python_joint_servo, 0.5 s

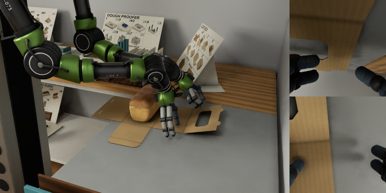R joints -29 16 74 25 -62 103, 566 58 26, 32 -12 -94, 4 -99 14, 97, tips 0 -58 145, 12 56 146, -12 56 147. L joints -5 3 82 -56 -59 -46, 634 266 47, 73 3 -68, -4 100 0, 46, tips 0 31 129, 12 -31 130, -12 -32 131. Torso joints 747. Base. Camera 797 -860 548, -32 86 -40, 93 36 2
right.servo_j([-0.514, 0.272, 1.289, 0.429, -1.085, 1.800])
right.gripper.move(0.097)
right.move_thumb(0.000, -0.058, 0.145)
right.move_index(0.012, 0.056, 0.146)
right.move_middle(-0.012, 0.056, 0.147)
left.servo_j([-0.080, 0.049, 1.436, -0.972, -1.022, -0.799])
left.gripper.move(0.046)
left.move_thumb(0.000, 0.031, 0.129)
left.move_index(0.012, -0.031, 0.130)
left.move_middle(-0.012, -0.032, 0.131)
torso.move(0.747)
base.move(0.000, 0.000, 0.000)

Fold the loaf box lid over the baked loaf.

right.servo_j([-0.523, 0.280, 1.264, 0.405, -1.080, 1.810])
right.gripper.move(0.101)
right.move_thumb(0.000, -0.062, 0.144)
right.move_index(0.012, 0.056, 0.147)
left.servo_j([0.129, 0.151, 1.445, -0.396, -1.048, -1.268])
left.move_thumb(0.000, 0.032, 0.129)
left.move_index(0.012, -0.031, 0.131)
left.move_middle(-0.012, -0.031, 0.130)
